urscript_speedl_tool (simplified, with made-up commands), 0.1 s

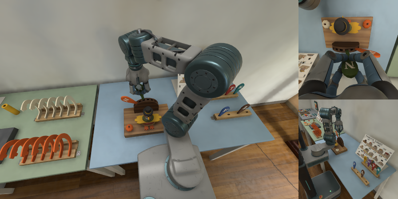R -45 492 414, 7 100 1, -80 5 60, 11, tips 0 -15 156, 15 0 156, 0 16 157, -16 0 156. Base. Head -7 54. Camera 742, 0 81 59, 100 0 0

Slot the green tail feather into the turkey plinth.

speedl(in_tool([0.003, -0.004, 0.019, -0.02, -0.02, 0.00]), a=5)
rq_move(255)
set_thumb([0.000, 0.000, 0.000])
set_index([0.000, 0.000, 0.000])
set_middle([0.000, 0.000, 0.000])
set_ring([0.000, 0.000, 0.000])
set_base([0.000, 0.000, 0.00])
set_head([0.00, 0.00])
